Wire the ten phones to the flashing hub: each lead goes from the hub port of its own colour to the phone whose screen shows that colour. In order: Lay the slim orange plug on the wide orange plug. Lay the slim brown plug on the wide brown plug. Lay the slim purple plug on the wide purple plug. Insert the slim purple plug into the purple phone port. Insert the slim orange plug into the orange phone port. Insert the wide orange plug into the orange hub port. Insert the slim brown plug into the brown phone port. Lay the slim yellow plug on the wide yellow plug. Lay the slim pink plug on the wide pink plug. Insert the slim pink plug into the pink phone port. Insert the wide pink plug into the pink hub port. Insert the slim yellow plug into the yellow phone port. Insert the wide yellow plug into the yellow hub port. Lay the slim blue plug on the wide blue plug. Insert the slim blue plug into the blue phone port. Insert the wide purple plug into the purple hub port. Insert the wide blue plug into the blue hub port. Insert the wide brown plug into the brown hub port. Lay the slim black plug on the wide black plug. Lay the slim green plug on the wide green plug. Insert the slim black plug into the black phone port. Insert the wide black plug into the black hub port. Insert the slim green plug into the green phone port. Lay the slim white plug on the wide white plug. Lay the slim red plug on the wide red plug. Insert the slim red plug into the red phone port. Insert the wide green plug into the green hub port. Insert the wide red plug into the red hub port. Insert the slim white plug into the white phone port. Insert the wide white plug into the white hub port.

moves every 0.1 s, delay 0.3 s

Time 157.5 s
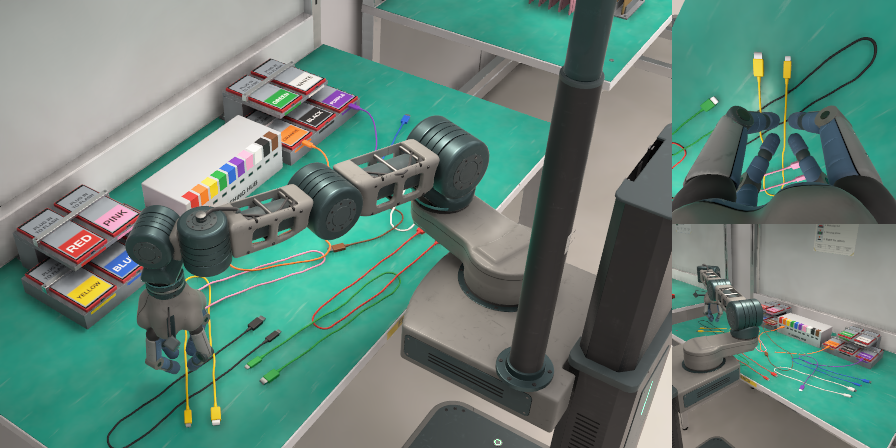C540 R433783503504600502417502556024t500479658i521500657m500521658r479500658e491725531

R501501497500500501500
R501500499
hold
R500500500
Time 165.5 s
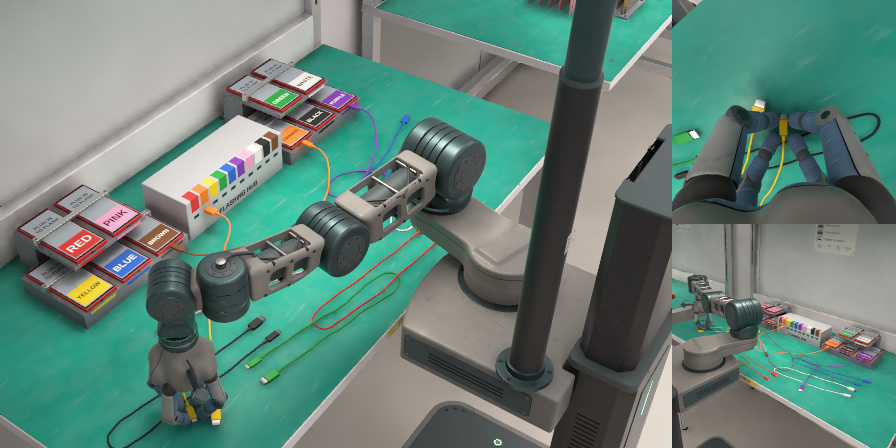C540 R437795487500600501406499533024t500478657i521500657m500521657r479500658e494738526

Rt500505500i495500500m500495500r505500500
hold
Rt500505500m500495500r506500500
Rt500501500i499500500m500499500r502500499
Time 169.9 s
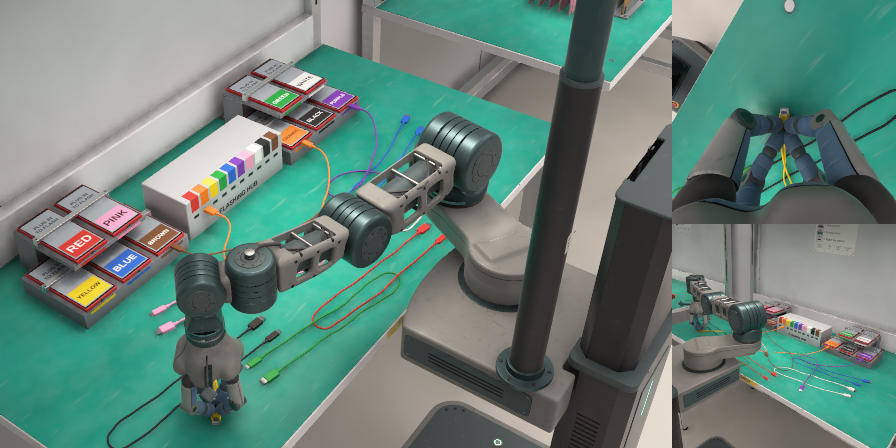C540 R448793487500600500420500560006t500485656i513500655m500510654r490500654e503737529

Rm500507503
R500498501t500498501i503500501r497500501
R500489504r498500501
R499480508m500501500
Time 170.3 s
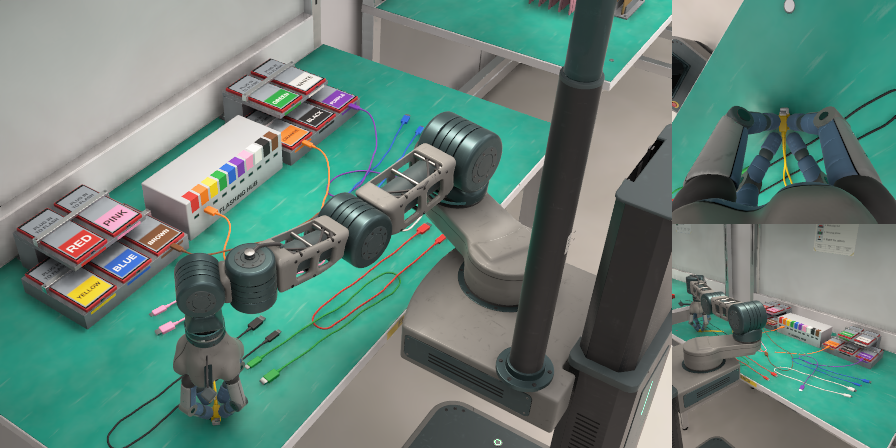C540 R448793487500600500420500560019t500480657i519500657m500518656r482500656e503737529

R498476513
R498478515
R499484512
R500490507
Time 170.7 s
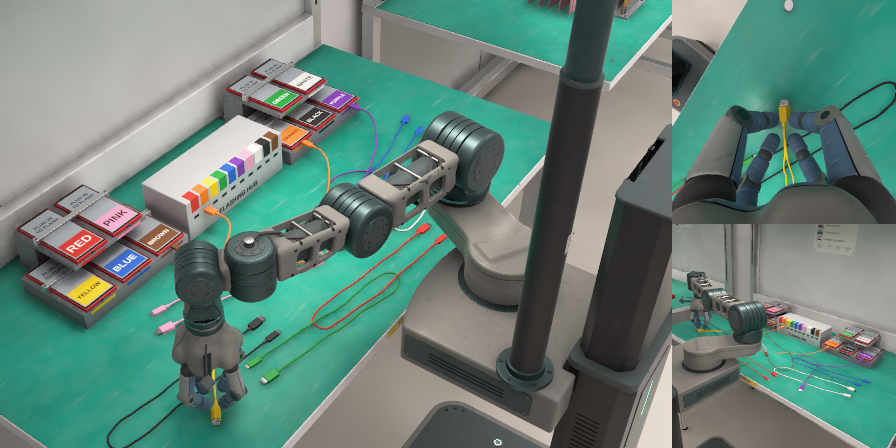C540 R447789489500600500420500560024t500478658i522500658m500521658r479500657e503733530

R499496503
R499498502
hold
hold
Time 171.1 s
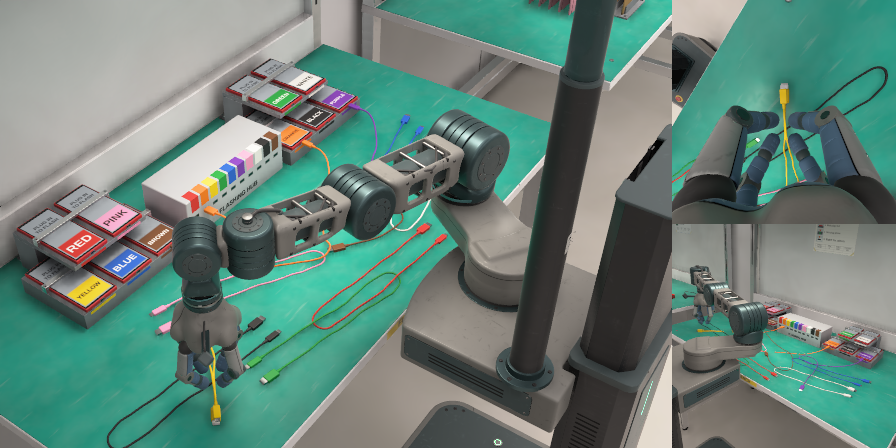C540 R447781494500600500420500560024t500478658i522500658m500521658r479500657e504726533

hold
R496501511500505500500
R491501523500511500500
R485501537500518500500
R482502545500522500500
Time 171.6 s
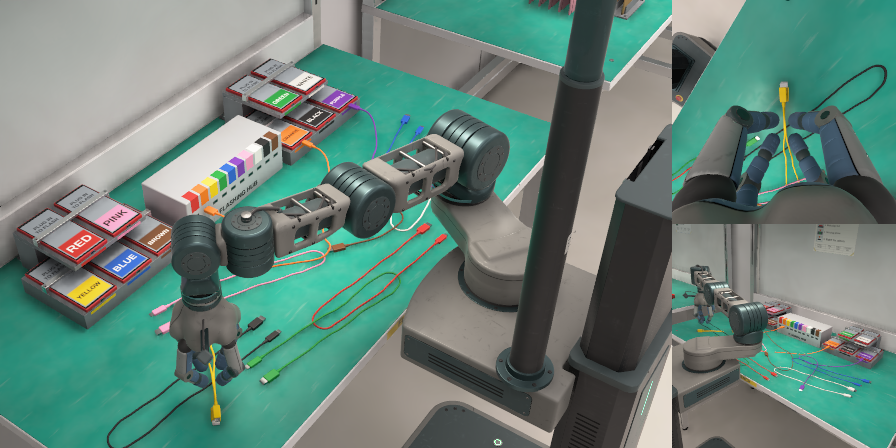C540 R447781494500600500420500560024t500478658i522500658m500521658r479500657e504725533

R480502551500524500500
R479502553500525500500
R478502553500526500500
R479502552500526500500
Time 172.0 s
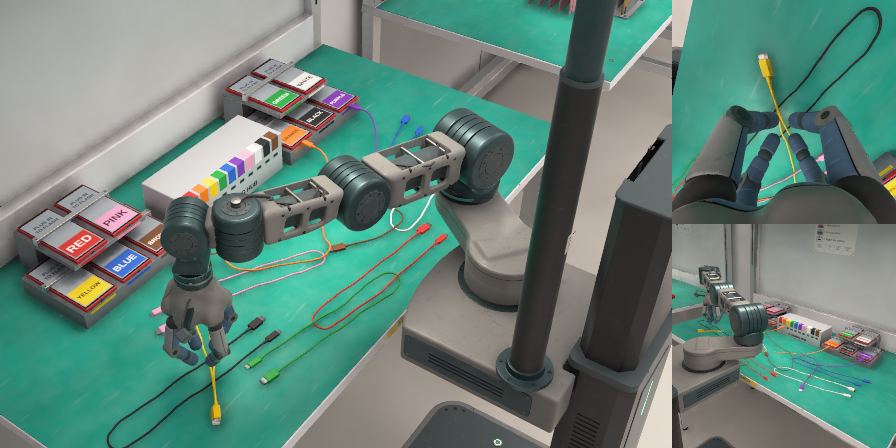C540 R441782508500600500437500577024t500478658i522500658m500521658r479500657e502726540

R479502552501525500500
R479502551501524500500
R483502542500520500500
R488501530500515500500
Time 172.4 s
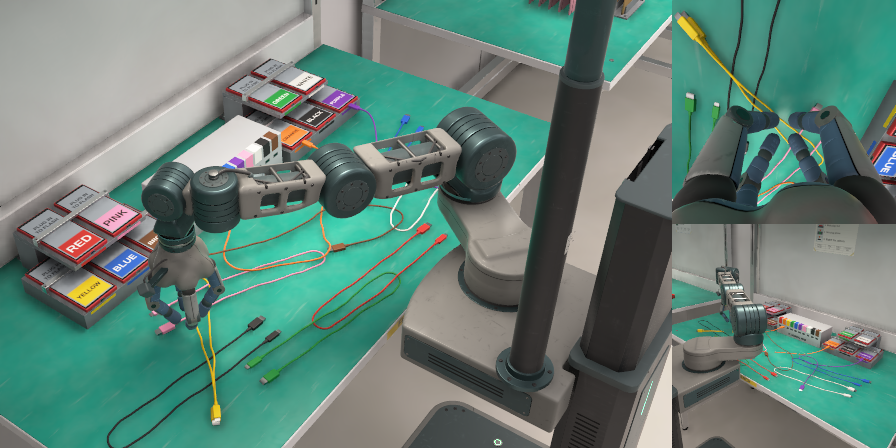C540 R431783531500600499470501595024t500478658i522500658m500521658r479500657e497727550

R493500518501509500500
R496500510501505501500
R498500505
R499500503500501500500
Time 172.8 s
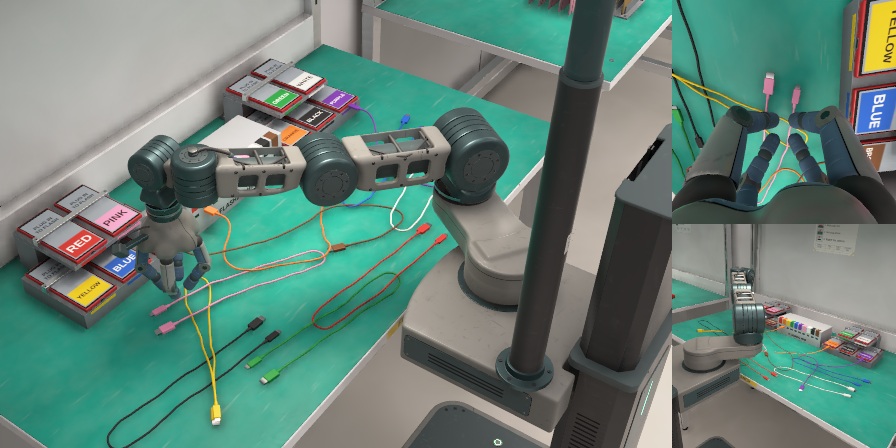C540 R424783547500600499497501600024t500478658i522500658m500521658r479500657e490727557

hold
hold
hold
R494505494500501500500
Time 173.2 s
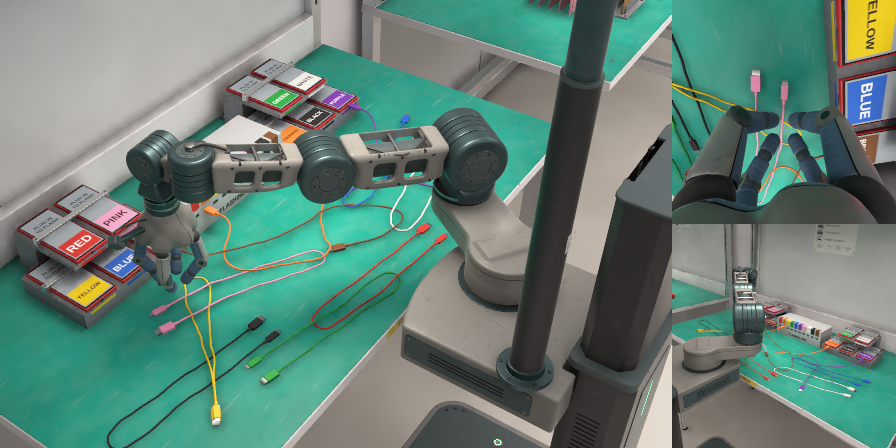C540 R423783552500600500504500600024t500478658i522500658m500521658r479500657e489727558

R488512489500503500500
R483519485500504500500
R483521485500504501500
R489520490
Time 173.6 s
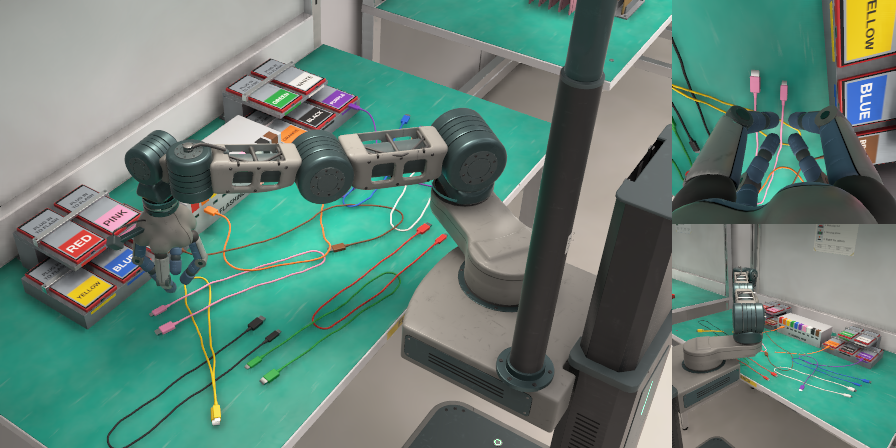C540 R422783551500600500505500600024t500478658i522500658m500521658r479500657e488728558

R495517496500501500500
R498511501e504510509
R500506501e512506518
R503502501500500501500e511502516
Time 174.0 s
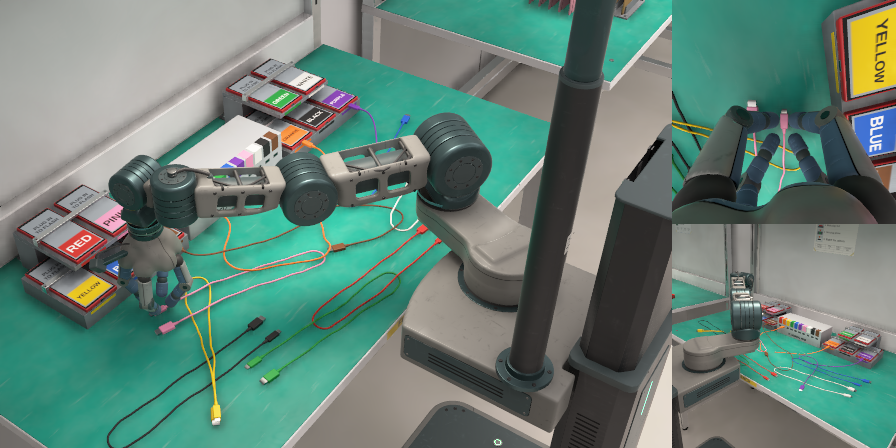C540 R415792545500600500510500600024t500478658i522500658m500521658r479500657e482736553

Re507503510
hold
Rt500505500i495500500m500495500r505500500
hold
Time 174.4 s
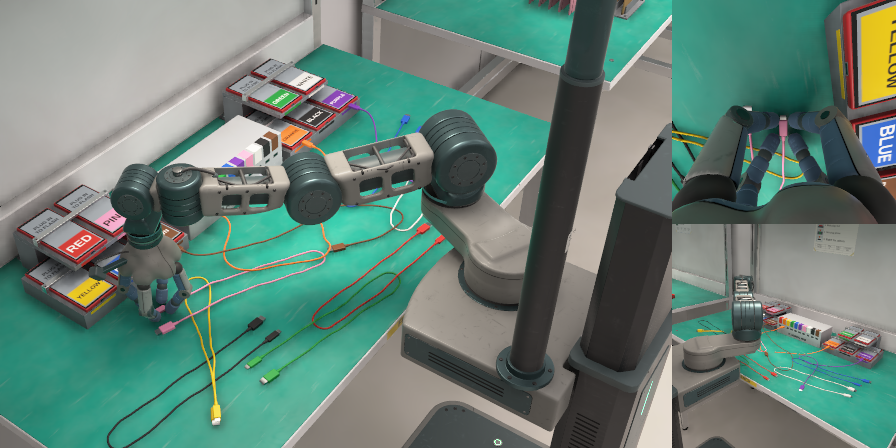C540 R415796545500600501510499599024t500478658i522500658m500521658r479500657e485738558

Rt500505500i495500500m500495500r505500500
Rt500501499i498500499m500497499r502500499
Rt500505497i492500495m500491495r508500495
Rr508500496
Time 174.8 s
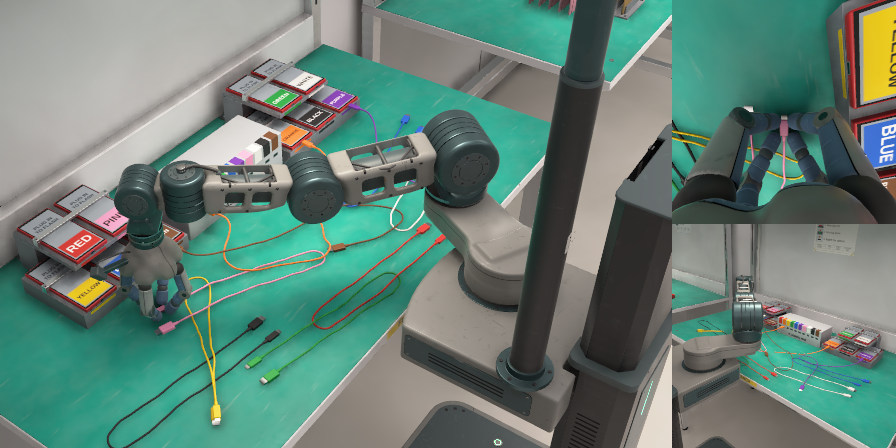C540 R415796545500600500510500599020t500481658i520500658m500520658r481500658e485739559

Ri493500497
Rt500503499i495500498r505500498
Rt500503499i494500498m500495498r505500498
Rt500504498i493500497m500494497r506500497
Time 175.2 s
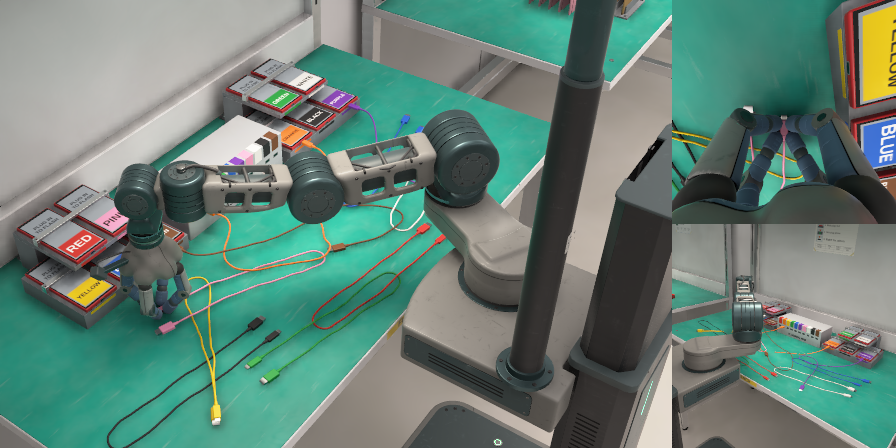C540 R415796545500600500510500599011t500485656i514500655m500515656r486500656e485739559

Ri492500496m500492497r507500496
R502500499t500505497i491500495m500491495r509500495
R509491495500501500500t500506497i489500495m500490495r510500495
R518482491500502500500t500507497i488500494m500489494r511500494
R523482489500503500500t500508496i487500493m500488493r512500493
R523490489i486500492m500487493r513500493
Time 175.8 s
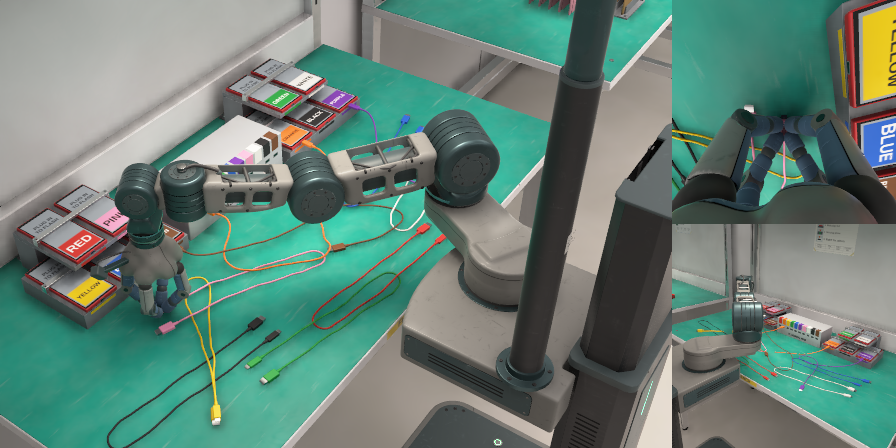C540 R416795545500600500510500599008t500486656i514500656m500513655r487500655e486738559

R517496492500502499500
R511498495
R505499498
R502500499
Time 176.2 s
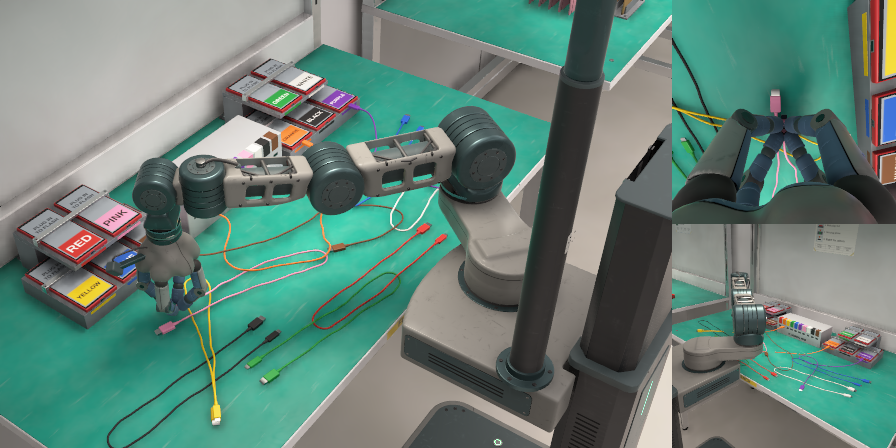C540 R424790541499600500513500599008t500486656i514500656m500513655r487500655e493733558

hold
hold
hold
R495503496
R491506492
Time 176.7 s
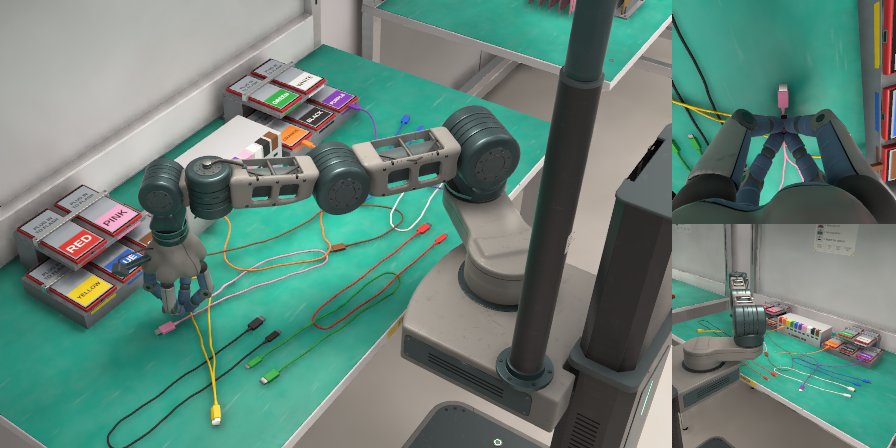C540 R427789539500600500515500599008t500486656i514500656m500513655r487500655e496732557

R489508490
R491507492
R494505495
R496504497
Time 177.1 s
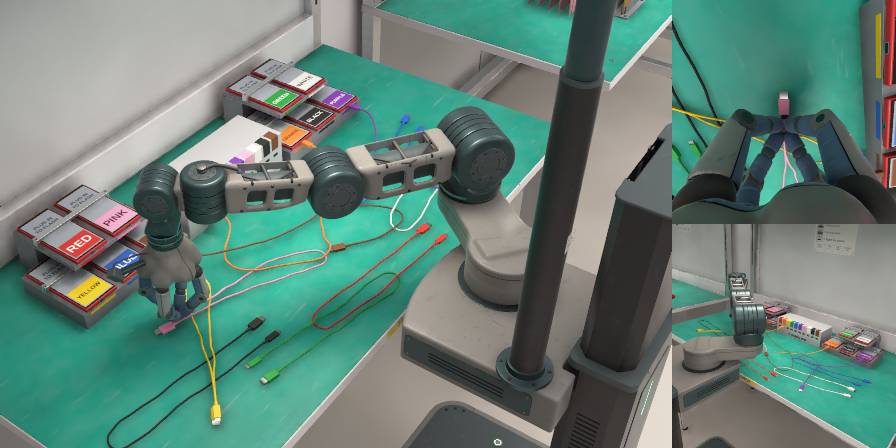C540 R425790538500600500515500599008t500486656i514500656m500513655r487500655e494734556

hold
hold
hold
hold
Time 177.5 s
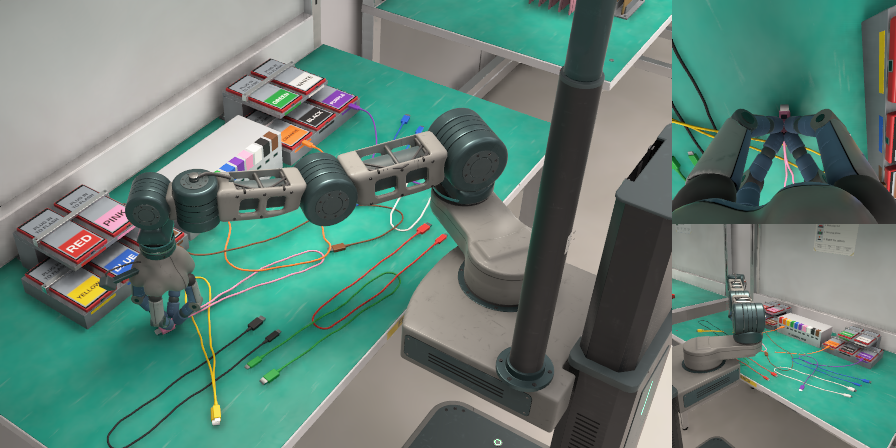C540 R422793535500600500515500599008t500486656i514500656m500513655r487500655e490736554

Rt500505497i491500495m500492495r508500495
Rt500498500i500500499m500501500r499500500
Rt500493502i507500502m500507502r492500502
Rt500492502i508500502m500509502r491500502
Rm500507502r493500502
R501498501t500494501i507500501m500508501r493500501
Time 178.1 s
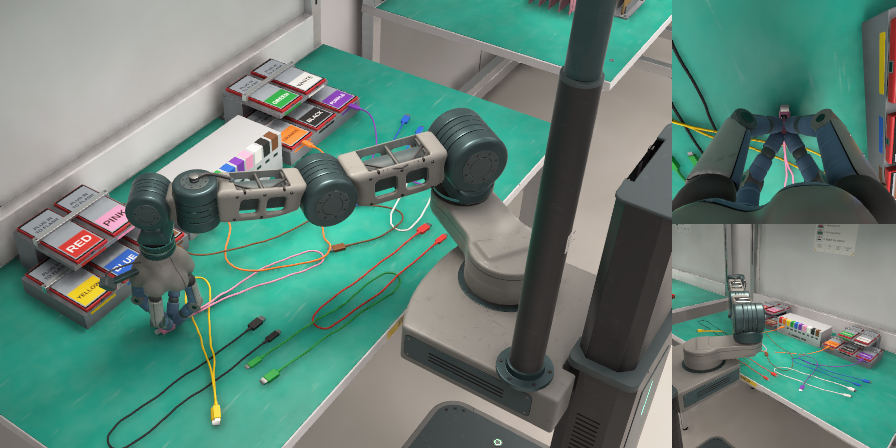C540 R422793535500600500515500599009t500485656i514500655m500513655r486500655e490736554

R503490503t500484500i517500500m500517500r483500500
R507480505t500473500i527500500m500527500r473500500
R511476507t500466500i535500500m500535500r465500500
R513477509t500464500i538500500m500538500r462500500
